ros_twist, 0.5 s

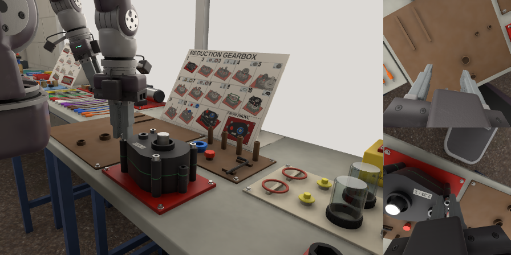R 285 -112 982, 0 0 -100, -55 84 0, 12. L 374 192 1047, 25 -17 -95, -59 -80 -1, 57. Base. Camera 13 -607 1168, 66 69 -30, 73 -69 3

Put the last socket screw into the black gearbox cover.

right_twist: {linear: {x: 0.000, y: 0.001, z: 0.000}, angular: {x: 0.00, y: 0.02, z: 0.41}}
right_gripper: {position: 0.027}
left_twist: {linear: {x: 0.000, y: 0.000, z: 0.000}, angular: {x: 0.00, y: 0.00, z: 0.00}}
left_gripper: {position: 0.057}
cmd_vel: {linear: {x: 0.000, y: 0.000}, angular: {z: 0.000}}
